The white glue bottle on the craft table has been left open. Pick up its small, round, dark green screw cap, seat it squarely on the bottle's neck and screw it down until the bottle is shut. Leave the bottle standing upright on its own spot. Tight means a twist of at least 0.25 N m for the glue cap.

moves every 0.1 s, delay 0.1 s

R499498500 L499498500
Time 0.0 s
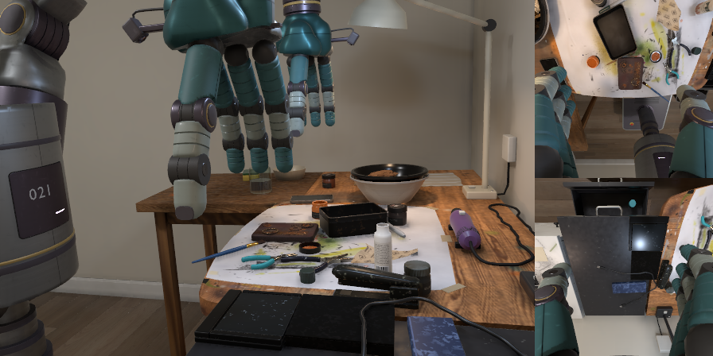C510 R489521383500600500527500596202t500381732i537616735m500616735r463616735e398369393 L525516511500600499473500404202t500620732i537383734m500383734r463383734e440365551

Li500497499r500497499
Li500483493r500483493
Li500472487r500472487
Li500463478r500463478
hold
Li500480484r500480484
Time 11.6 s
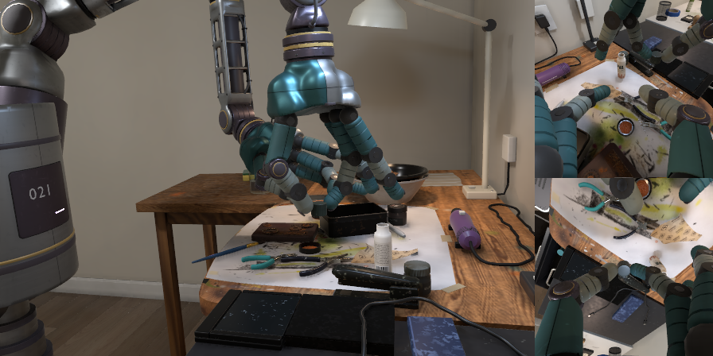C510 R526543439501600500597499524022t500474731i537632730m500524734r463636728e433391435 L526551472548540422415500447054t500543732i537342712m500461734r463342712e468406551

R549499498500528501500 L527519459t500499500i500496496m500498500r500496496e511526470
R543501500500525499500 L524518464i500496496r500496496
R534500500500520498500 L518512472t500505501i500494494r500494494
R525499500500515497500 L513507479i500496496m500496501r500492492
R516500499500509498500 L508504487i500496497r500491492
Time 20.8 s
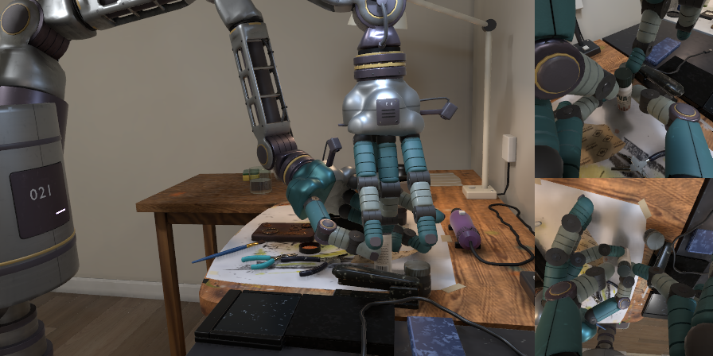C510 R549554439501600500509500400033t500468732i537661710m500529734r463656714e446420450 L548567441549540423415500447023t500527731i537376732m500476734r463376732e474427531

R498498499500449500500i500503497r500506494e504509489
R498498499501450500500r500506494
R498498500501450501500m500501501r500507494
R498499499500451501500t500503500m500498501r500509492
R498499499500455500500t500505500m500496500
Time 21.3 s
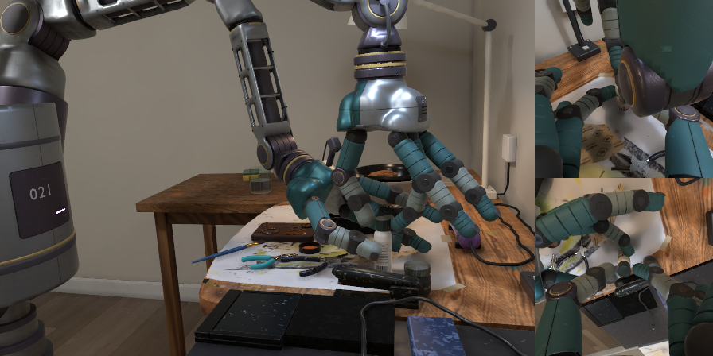C510 R549554439500600500585500447033t500468732i537664707m500530735r463658712e446420444 L548567441549540423415500447023t500527731i537376732m500476734r463376732e474427531

R499498499500463500500t500505500m500494500
R499498499500480500500t500505500m500494500
R498498500500498500500t500505500m500495500
R498499500500517500500t500502499m500498499
R498498500500531500500t500504498i500496504m500493497r500502498
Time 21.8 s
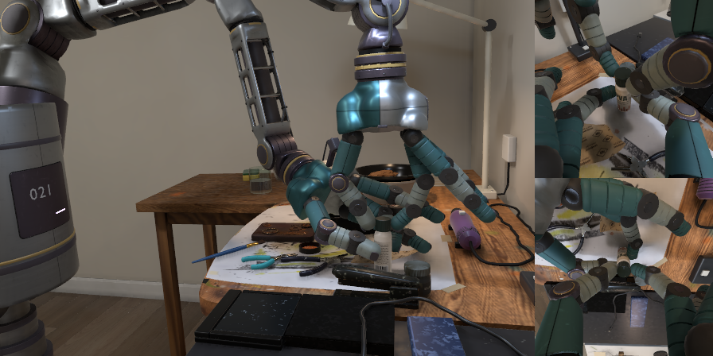C510 R549554439500600500596500471023t500473732i537664707m500525735r463659711e446420442 L548567441549540423415500447023t500527731i537376732m500476734r463376732e474427531

R499499500500543500500t500506497i500490508m500489495r500497503
R499498500500550500500t500507497i500490508m500488495r500492507
R498499500500553500500t500508498i500490508m500488496r500490508
R498498500500553499500i500490507r500489508
R498498500500552499500i500490507r500492506
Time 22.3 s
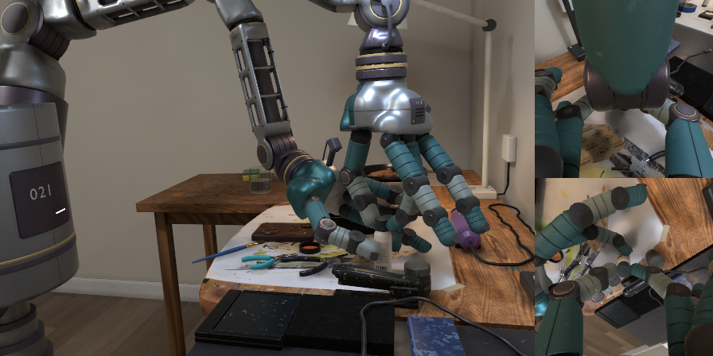C510 R549555439500600500540500408021t500474732i537651717m500524734r463648720e447421448 L548567441549541423415500447023t500527731i537376732m500476734r463376732e474427531

R498498500500552499500i500489507r500495503
R498499500500553500500t500507497i500489507r500495503
R499499499500553500500i500489506
R499498500500552499500i500489506r500494503
R499498500500551499500t500505498i500494503m500491497r500496502
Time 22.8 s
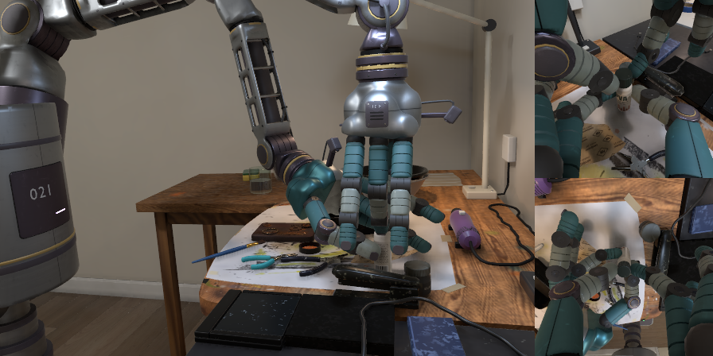C510 R549555439499600500448500414021t500474732i537634728m500524734r463640725e447423453 L548567441549540423415500447023t500527731i537376732m500476734r463376732e474427531

R498498500499546499500t500502499i500502499m500497499r500501500
R498498500499538499500t500499500i500507496m500501500r500504498
R499498500499523499500t500499500
Rt500498500i500504498m500502500r500501499
R499498499500500500500t500497500m500502500r500507495
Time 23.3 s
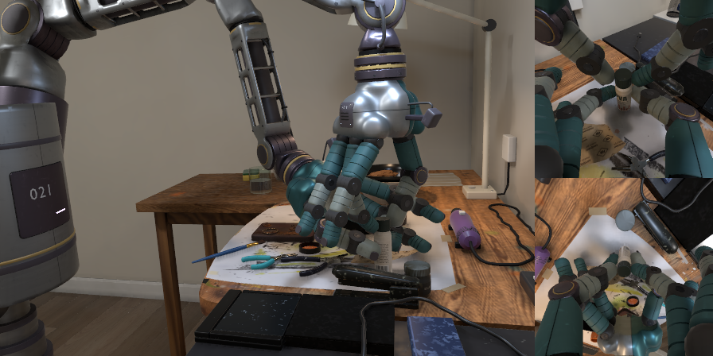C510 R549555439500600500410500455025t500472732i537638725m500526735r463637728e447423457 L548567441549540423415500447023t500527731i537376732m500476734r463376732e474427531

Rt500496500m500504500r500507495
Rr500507495
R498499499i500507496m500502500r500512492 Lt500482493m500531486
R498499499500492500500i500516490r500511492
R498498499500478500500t500499500i500519487r500521484
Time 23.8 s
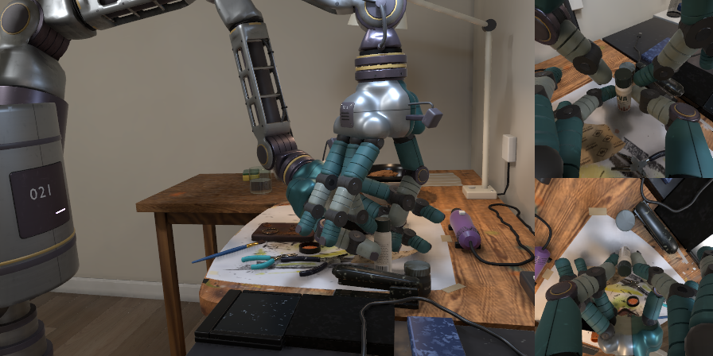C510 R549555439500600500413500452033t500468732i537647721m500529735r463645722e447423457 L548567441549540423415500447023t500527731i537376732m500476734r463376732e474427531

R498498499500464500500i500514489r500513490
R498498500500454500500r500514489e502506491
R498498499501448500500i500506494r500507493
R499497500501446500500i500506494r500504496
R499497499501446500500r500504496
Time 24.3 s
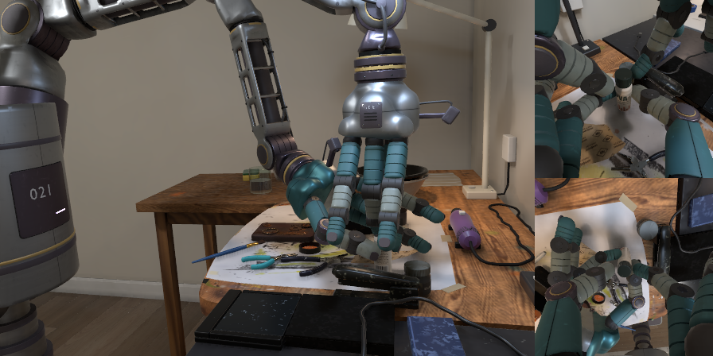C510 R549555439500600499475499403033t500468732i537656713m500529735r463659712e447421453 L548567441549540423415500447023t500527731i537376732m500476734r463376732e474427531

R498498500501447500500i500504497
R498498499501447500500
R498497499500448500500r500506494
R498497498500448501500i500506494r500506494
R498498500500447501500i500506494
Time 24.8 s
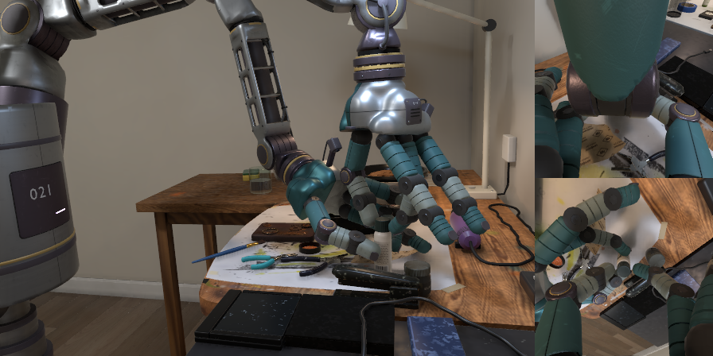C510 R549555439501600500565499424033t500468732i537659712m500529735r463660711e446420446 L548567441549540423415500447023t500527731i537376732m500476734r463376732e474427531

R499499499500450501500t500505500m500495500r500505496
R498498500500456500500
R498498499500470500500t500505500m500495500
R498497499500486500500t500505500m500495500
Rt500501500m500499500
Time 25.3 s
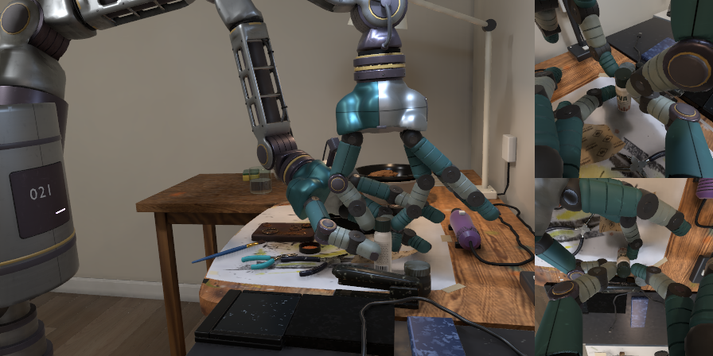C510 R549555439500600500598499481024t500472732i537658712m500525735r463664707e446420441 L548567441549540423415500447023t500527731i537376732m500476734r463376732e474427531

R499498500t500507498i500504496m500489496r500498502
Rt500514494i500499500m500477490r500493506
R499498500500503500500t500521491i500494505m500468486r500489509
R498498500500514500500i500492506m500470487r500489509
R498498500500528500500i500494505m500469487r500490508
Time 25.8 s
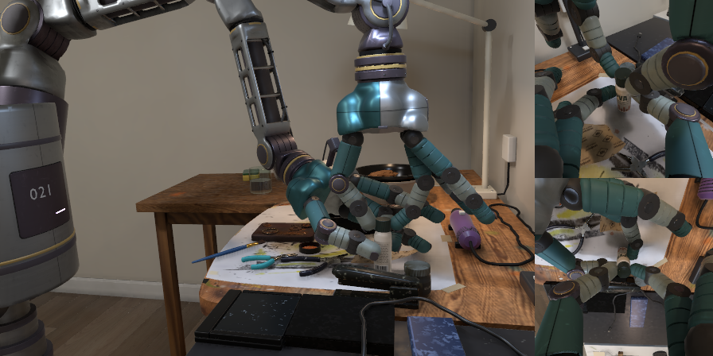C510 R549555439500600500596500473020t500474731i537649719m500523734r463655715e446421442 L548567441549540423415500447023t500527731i537376732m500476734r463376732e474427531

R498498500500541500500i500495504r500490507
R499498500500549500500i500497502r500489507
R498499499500553499500r500490507
R498499500500551499500r500489507
R498498500500540499500
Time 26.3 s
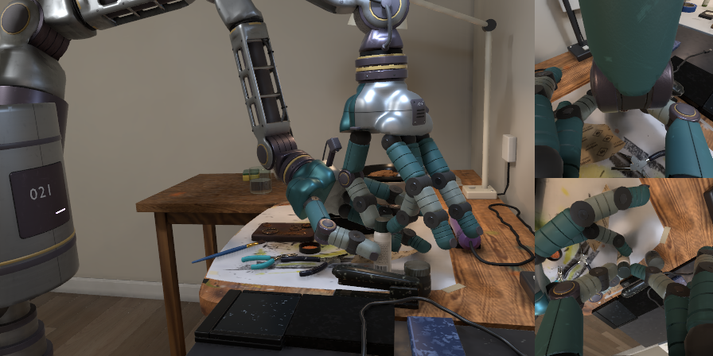C510 R549555439500600499544499410020t500474731i537641725m500523734r463640726e447421447 L548567441549541423415500447023t500527731i537376732m500476734r463376732e474427531

R498498500501527500500i500501499r500497502
R498498500501519500500r500498501
R498498500500518500500
R498498500500519500500r500499500e501510507
R498498501500519499500r500499500
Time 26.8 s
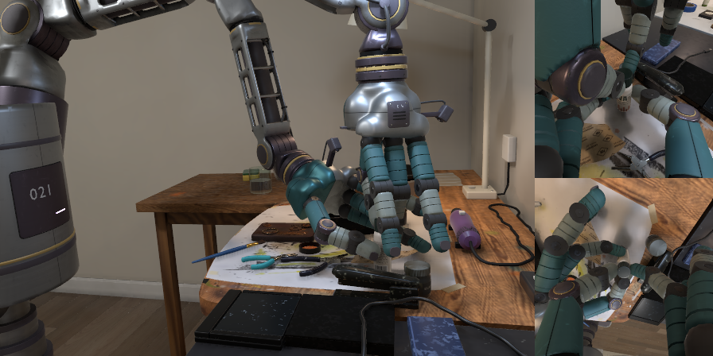C510 R549555439500600500503500400020t500474731i537636728m500523734r463634729e447422450 L548567441549540423415500447023t500527731i537376732m500476734r463376732e474427531

R498498500500519499500r500498501
R498498500500519500500r500496501
R498498500501519500500
R498499500501519500500r500497501
R498498500500520500500r500494502
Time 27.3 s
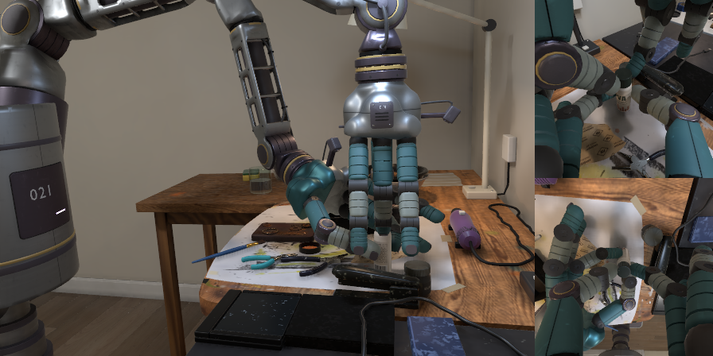C510 R549555439500600500470500405020t500474731i537636728m500523734r463629730e447422453 L548567441548541422415500447022t500526730i537376732m500475734r463376732e474427531

R498498500500520500500 Lt500484495m500532485
R498498500500520500500
R498498500500520499500
R498498501500520499500
R498498500501519500500
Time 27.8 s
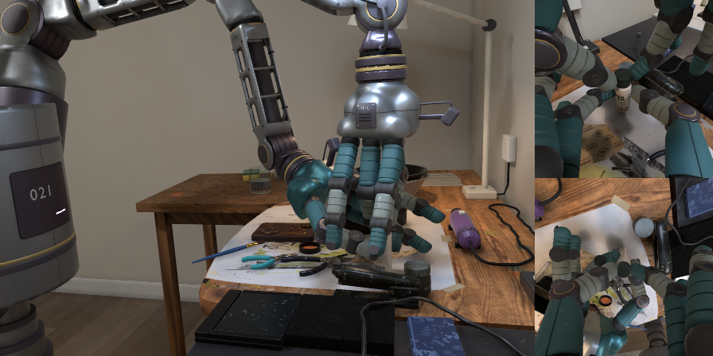C510 R549555439500600499439500421020t500474731i537636728m500523734r463624732e447423456 L548567441548540422415500448022t500525730i537376732m500475735r463376732e474427531

R498498500501515500500
R498498499500499500500 L499498499500500500500
hold
R499498499 L498498500
hold
